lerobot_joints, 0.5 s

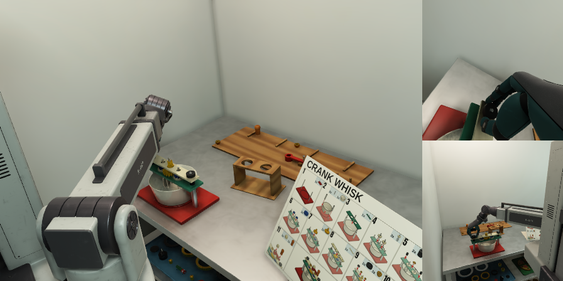R joints -50 91 51 24 -63 -42, 381 516 1007, -1 -1 -100, 6 100 -1, 25, tips 15 25 122, 24 63 123, 7 67 123, -8 31 78, -18 32 70. Torso joints 696. Base. Camera -40 -710 1701, 42 78 -47, 84 -52 -11
{"j1.pos": -49.7, "j2.pos": 91.4, "j3.pos": 50.9, "j4.pos": 24.2, "j5.pos": -63.4, "j6.pos": -42.3, "grip.pos": 27, "thumb_x.pos": 15.0, "thumb_y.pos": 25.1, "thumb_z.pos": 121.8, "index_x.pos": 23.7, "index_y.pos": 63.5, "index_z.pos": 122.9, "middle_x.pos": 6.6, "middle_y.pos": 66.6, "middle_z.pos": 123.0, "ring_x.pos": -8.5, "ring_y.pos": 31.2, "ring_z.pos": 78.4, "little_x.pos": -18.1, "little_y.pos": 32.0, "little_z.pos": 70.4, "t1.pos": 696.3, "forward.pos": 0.0, "left.pos": 0.0, "turn_left.pos": 0.0}

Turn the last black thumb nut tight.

{"j1.pos": -61.7, "j2.pos": 91.4, "j3.pos": 33.4, "j4.pos": -22.8, "j5.pos": -62.0, "j6.pos": 40.8, "grip.pos": 8, "thumb_x.pos": 16.7, "thumb_y.pos": 40.9, "thumb_z.pos": 116.9, "index_x.pos": 22.6, "index_y.pos": 55.8, "index_z.pos": 121.1, "middle_x.pos": 6.2, "middle_y.pos": 57.8, "middle_z.pos": 120.2, "ring_x.pos": -8.4, "ring_y.pos": 29.8, "ring_z.pos": 72.4, "little_x.pos": -15.9, "little_y.pos": 31.5, "little_z.pos": 64.5, "t1.pos": 696.3, "forward.pos": 0.2, "left.pos": -0.2, "turn_left.pos": 0.0}
